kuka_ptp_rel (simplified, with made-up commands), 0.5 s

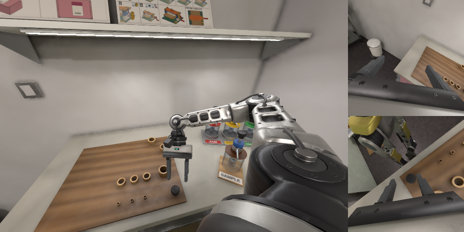R joints 81 80 -100 112 -62 80 -95, 278 -282 953, -39 46 -80, 84 52 -11, 55. L joints 129 81 -116 139 -122 56 59, 450 247 1169, 82 -17 -54, -20 -98 1, 110. Torso joints 470. Base. Head -48 29. Camera 101 -67 1370, 59 -65 -48, -74 -67 0

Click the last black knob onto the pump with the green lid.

R: PTP_REL {A1 -4.42, A2 -3.39, A3 -0.98, A4 -2.50, A5 0.87, A6 -3.69, A7 -11.85}
L: PTP_REL {A1 0.02, A2 0.08, A3 0.03, A4 0.05, A5 0.02, A6 0.02, A7 -0.04}
